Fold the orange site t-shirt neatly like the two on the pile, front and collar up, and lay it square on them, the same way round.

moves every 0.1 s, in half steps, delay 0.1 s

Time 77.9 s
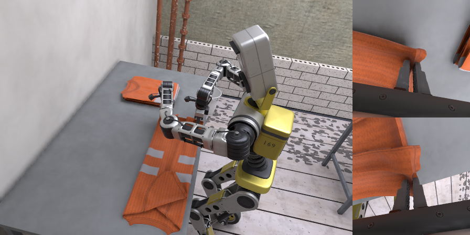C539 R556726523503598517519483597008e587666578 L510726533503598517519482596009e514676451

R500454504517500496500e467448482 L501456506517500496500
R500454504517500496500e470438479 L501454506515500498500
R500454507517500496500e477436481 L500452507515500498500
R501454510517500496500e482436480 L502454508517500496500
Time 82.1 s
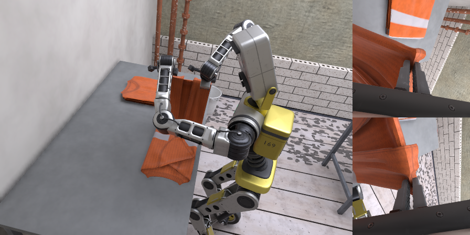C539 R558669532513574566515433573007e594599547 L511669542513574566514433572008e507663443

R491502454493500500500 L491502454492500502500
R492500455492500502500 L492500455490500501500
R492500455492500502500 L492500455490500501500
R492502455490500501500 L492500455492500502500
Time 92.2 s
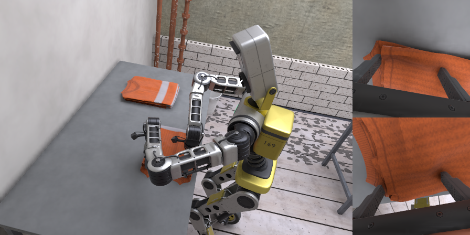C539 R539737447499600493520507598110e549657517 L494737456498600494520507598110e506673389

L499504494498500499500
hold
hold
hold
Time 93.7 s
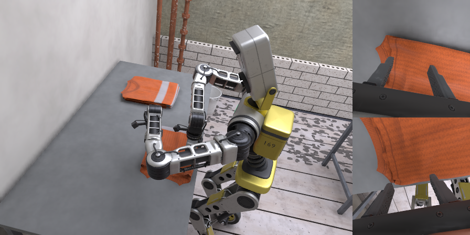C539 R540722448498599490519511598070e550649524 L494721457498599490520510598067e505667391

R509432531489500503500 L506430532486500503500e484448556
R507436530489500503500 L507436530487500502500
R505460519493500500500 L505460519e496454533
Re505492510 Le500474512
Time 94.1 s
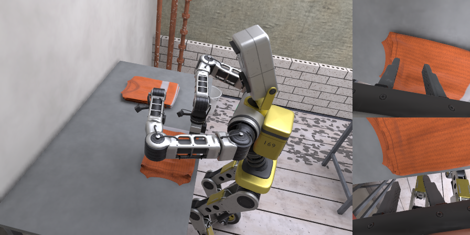C539 R542705456495598480519521596045e554643537 L496706465496598480519520596045e502658403

R501500498 L498498499
hold
hold
hold
B500500498
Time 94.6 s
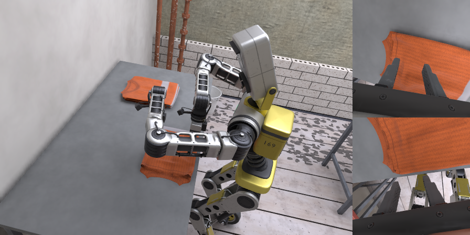C539 R542705456496598480519521596045e555642538 L496705465496598480519521596045e501654404

B499500493
B498500486
R500500500 B497500477
B495500469
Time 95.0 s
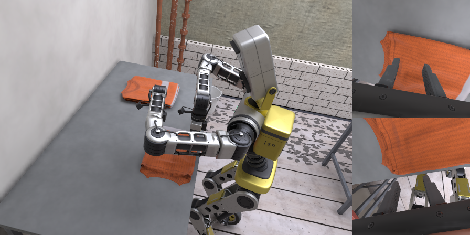C539 R543705457496598480521521595045e557642539 L497705467496598480521521596045e501654406

L501502503 B494500462
L501500503 B493500455
B493501448
B492501442
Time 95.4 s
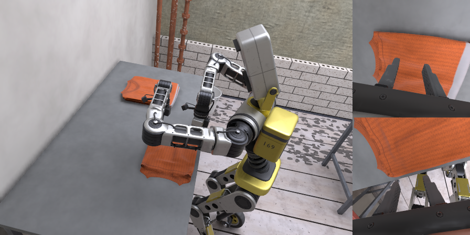C539 R545705463493598480531521593045e568642543 L500705479493598481531521593045e498654418

B491501436
R501500503 B490500431
B489500427
B489501423
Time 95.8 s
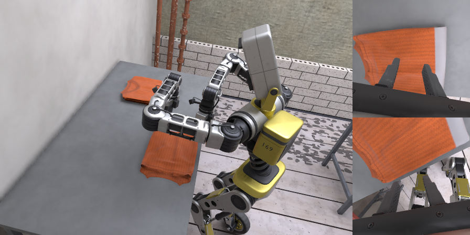C539 R551705475489598482550521584045e588642548 L511705500489598482551521584045e496654437

B489501420
L500500500 B488501418
B488501416
L502500501 B488501415
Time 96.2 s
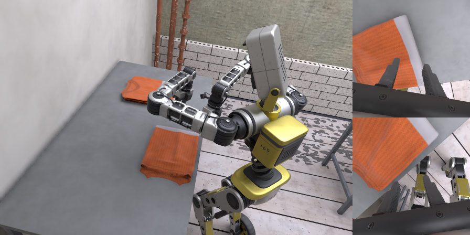C539 R560705485486598485567521571045e614642548 L526705517486598485567521571045e498654462

B488501415
B488501416
B488501418
B489501420
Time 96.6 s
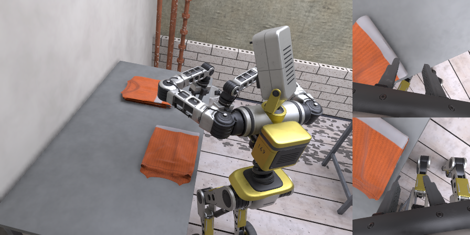C539 R573705494482598489583521552045e641642541 L548705534483598489583521552045e508654488

B489501423
B489501426
B490500431
B491500436
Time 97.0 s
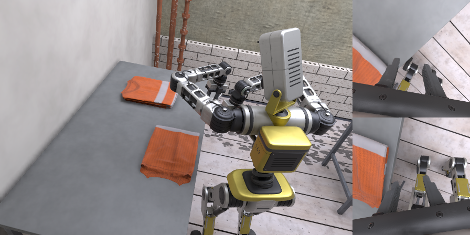C539 R588705499480598494593521530045e663642530 L574705544480598494593521530045e521654508

L498500499 B492500442
R498500499 B493501448
B494501454
B494500461
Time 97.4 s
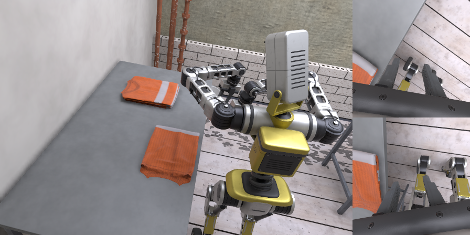C539 R598705501479598497597521514045e678642517 L592705547479598497597521514045e535654521

B495500469
L500500500 B497500477
B498500485
L497502501 B499500492
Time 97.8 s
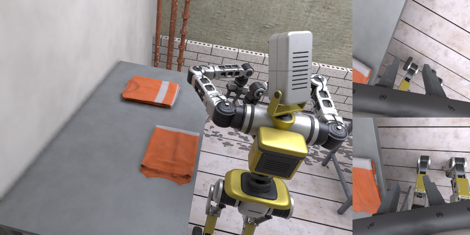C539 R603705501479598499598521505045e686642510 L601705548479598499598521505045e543654527

B503500498
R498500499 B510500500
B520500500
B530500500
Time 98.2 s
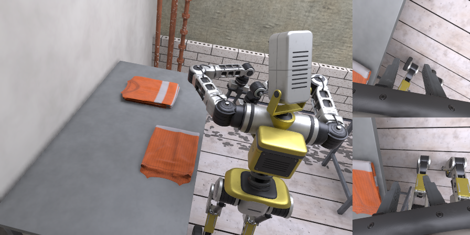C539 R604705503479598499598521505045e687642510 L602705550480598499598520504045e544654530

L501500503 B539500500
B547500500
B554500499
B560500499
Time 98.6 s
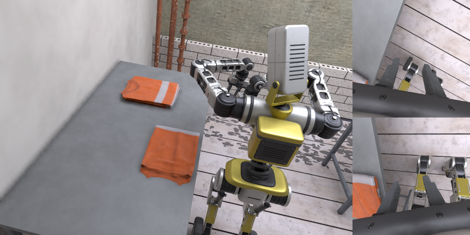C539 R608705520479598499598521504045e690642525 L606705568480598499598521504045e547654545

B564500499
B568500500
B570500500
B570500500
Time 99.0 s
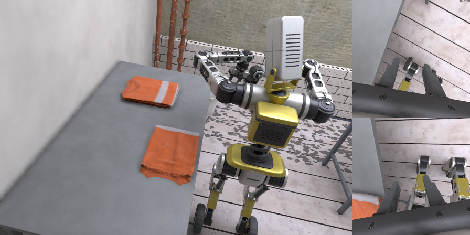C539 R613705548479598499598521504045e695642552 L611705595479598499598521504045e553654572

B569500499
B567500499
B563500499
B558500500
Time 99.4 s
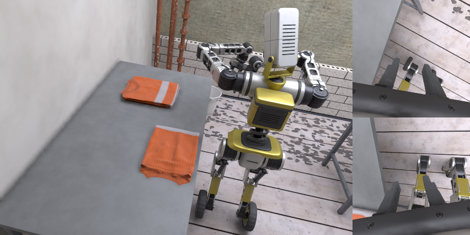C539 R620705577479598499598521504045e701642581 L618705624479598499598521504045e559654601

B552500500
B545500500
B537500500
B528500500
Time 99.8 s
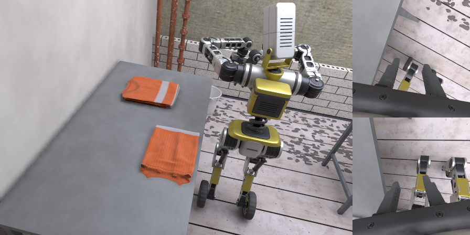C539 R624705596479598499598521504045e706642603 L622705643479598499598521504045e564654623

B519500500
B509500500
B503500502
B501500507
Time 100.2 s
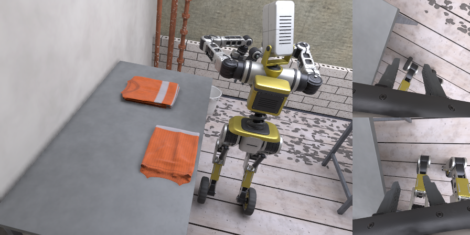C539 R625705605479598499598521504045e708642612 L624705652479598499598521504045e565654632

B502500514
B504500521
B506500528
L498500499 B507500535
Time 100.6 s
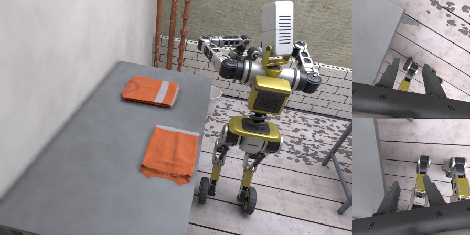C539 R622705605479598498597521509045e705642615 L618705652480598498597521509045e562654630

B508500541
B509500547
B511500553
B512501559
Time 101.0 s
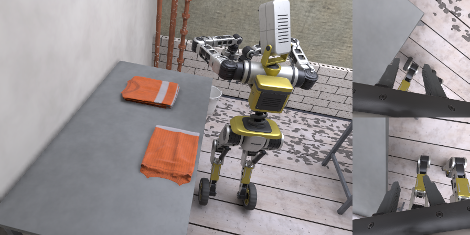C539 R615705605480598496596521521045e696642625 L605705651480598496596521521045e552654623

R497500501 B512501563
L497500501 B512501568
L498500499 B513501572
B514501576
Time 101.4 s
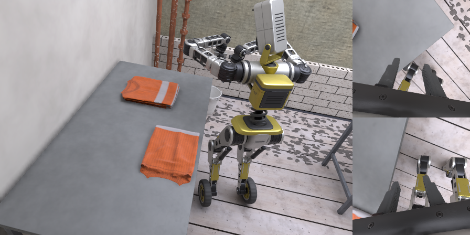C539 R603705603481598492590521539045e680642638 L584705647481598492590521539045e539654609

B515501578
B516501581
B516501583
B516501585
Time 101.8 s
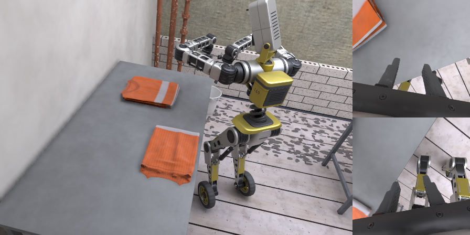C539 R589705599483598487578521559045e656642650 L561705636484598488578520559045e526654590

B516501586
R501500498 B516501587
B516502586
B516502585
